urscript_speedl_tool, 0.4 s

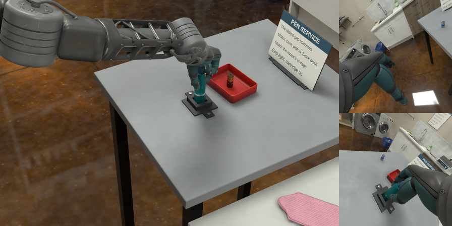R 72 837 1079, 2 100 3, 51 -4 86, 21, tips 15 29 124, 24 65 126, 6 64 125, -10 42 57. L -331 779 1404, 0 100 0, -71 0 -70, 96, tips 15 12 123, 21 -106 124, 4 -106 125, -13 -107 122. Camera 916, 0 66 75, 100 1 0

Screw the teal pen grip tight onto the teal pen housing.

speedl(in_tool([0.000, -0.001, 0.001, 0.01, -0.04, 0.86]), a=5) # right
rq_move(239) # right
set_thumb([0.000, -0.004, 0.001]) # right
set_index([0.001, 0.003, 0.000]) # right
set_middle([0.001, 0.004, 0.002]) # right
set_ring([0.000, 0.002, -0.002]) # right
speedl(in_tool([0.000, 0.000, 0.000, 0.00, 0.00, 0.00]), a=5) # left
rq_move(0) # left
set_thumb([0.000, 0.000, 0.000]) # left
set_index([0.000, 0.000, 0.000]) # left
set_middle([0.000, 0.000, 0.000]) # left
set_ring([0.000, 0.000, 0.000]) # left
